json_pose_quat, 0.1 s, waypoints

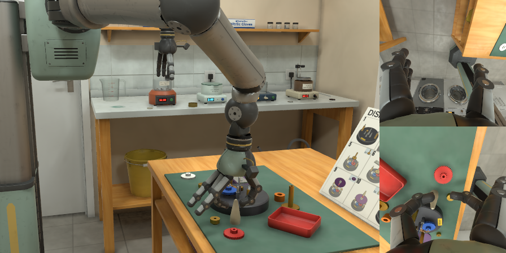R 415 -368 920, -5 0 -100, -100 -8 5, 27, tips 0 -24 129, 23 101 131, 0 21 131, -23 102 130. L 440 428 1166, 0 0 -100, 0 -100 0, 126, tips 0 76 145, 23 -74 147, 0 -74 147, -23 -74 147. Base. Camera 59 -1200 1320, 28 94 -22, 96 -28 1
{"right": {"position": [0.415, -0.368, 0.920], "rotation": [0.018, 0.735, -0.677, -0.018], "gripper": 0.027, "thumb": [0.000, -0.024, 0.129], "index": [0.023, 0.101, 0.131], "middle": [0.000, 0.021, 0.131], "ring": [-0.023, 0.102, 0.130]}, "left": {"position": [0.440, 0.428, 1.166], "rotation": [0.000, 1.000, 0.000, -0.001], "gripper": 0.126, "thumb": [0.000, 0.076, 0.145], "index": [0.023, -0.074, 0.147], "middle": [0.000, -0.074, 0.147], "ring": [-0.023, -0.074, 0.147]}, "base": [0.000, 0.000, 0.000]}

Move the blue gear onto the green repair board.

{"right": {"position": [0.423, -0.345, 0.938], "rotation": [0.021, 0.769, -0.639, -0.017], "thumb": [0.000, -0.023, 0.129], "index": [0.023, 0.102, 0.130], "middle": [0.000, 0.021, 0.130], "ring": [-0.023, 0.103, 0.130]}, "left": {"position": [0.441, 0.429, 1.165], "rotation": [0.000, 1.000, 0.000, 0.000]}, "base": [0.000, 0.001, 0.000]}
